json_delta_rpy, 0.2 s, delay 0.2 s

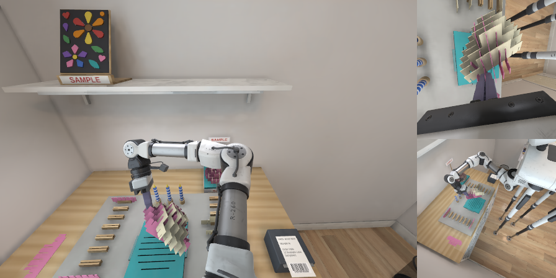R 594 202 184, -46 -19 -87, -84 -22 50, 1. Base. Camera 261 -3 656, 87 -3 -49, -4 -100 0

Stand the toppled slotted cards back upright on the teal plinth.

{"arm": {"position": {"x": -2.3, "y": 7.3, "z": -2.7}, "rotation": {"roll": -2.6, "pitch": -2.5, "yaw": -0.5}, "grip": 0.00}}
